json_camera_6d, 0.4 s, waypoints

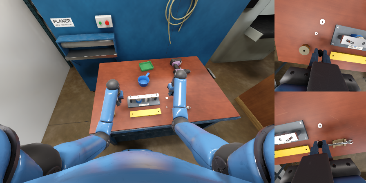R 285 21 852, 0 57 82, 99 -9 6, 17. L -147 80 813, 1 53 85, 99 -10 5, 17. Base. Head 0 55. Camera 845, 0 -57 -82
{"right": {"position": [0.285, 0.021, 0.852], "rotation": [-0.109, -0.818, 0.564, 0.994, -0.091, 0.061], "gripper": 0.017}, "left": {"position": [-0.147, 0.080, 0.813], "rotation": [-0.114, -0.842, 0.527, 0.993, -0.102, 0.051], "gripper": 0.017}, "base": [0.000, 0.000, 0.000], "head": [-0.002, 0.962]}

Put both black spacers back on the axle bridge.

{"right": {"position": [0.189, -0.002, 0.846], "rotation": [-0.111, -0.815, 0.569, 0.994, -0.091, 0.062], "gripper": 0.000}, "left": {"position": [-0.069, 0.024, 0.827], "rotation": [-0.112, -0.820, 0.561, 0.994, -0.094, 0.062], "gripper": 0.000}, "base": [0.000, 0.000, 0.000], "head": [-0.003, 0.962]}
